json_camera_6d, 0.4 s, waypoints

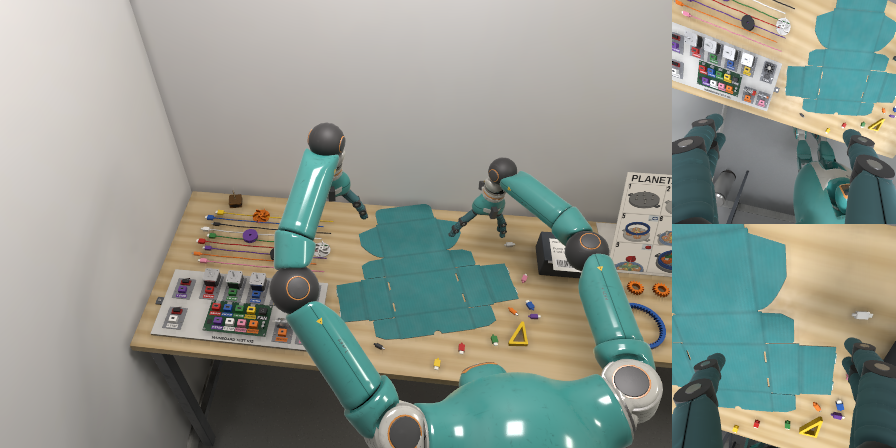R 408 22 1654, -9 67 73, 99 -4 16, 126, tips 0 -75 146, 12 74 147, -12 74 147. L -10 -13 1315, 4 65 76, 99 -14 7, 126, tips 0 75 145, 12 -74 147, -12 -74 147. Base. Camera 1406, -3 -65 -76
{"right": {"position": [0.408, 0.022, 1.654], "rotation": [-0.134, -0.739, 0.660, 0.986, -0.036, 0.161], "gripper": 0.126, "thumb": [0.000, -0.075, 0.146], "index": [0.012, 0.074, 0.147], "middle": [-0.012, 0.074, 0.147]}, "left": {"position": [-0.010, -0.013, 1.315], "rotation": [-0.152, -0.748, 0.646, 0.988, -0.139, 0.070], "gripper": 0.126, "thumb": [0.000, 0.075, 0.145], "index": [0.012, -0.074, 0.147], "middle": [-0.012, -0.074, 0.147]}, "base": [0.000, 0.000, 0.000]}

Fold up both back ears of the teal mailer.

{"right": {"position": [0.408, 0.028, 1.661], "rotation": [-0.135, -0.739, 0.660, 0.986, -0.036, 0.161], "gripper": 0.102, "thumb": [0.000, -0.059, 0.145], "index": [0.012, 0.057, 0.147], "middle": [-0.012, 0.057, 0.147]}, "left": {"position": [0.011, -0.016, 1.373], "rotation": [-0.143, -0.748, 0.648, 0.988, -0.147, 0.048], "gripper": 0.101, "thumb": [0.000, 0.059, 0.146], "index": [0.012, -0.056, 0.147], "middle": [-0.012, -0.056, 0.147]}, "base": [0.000, 0.000, 0.000]}
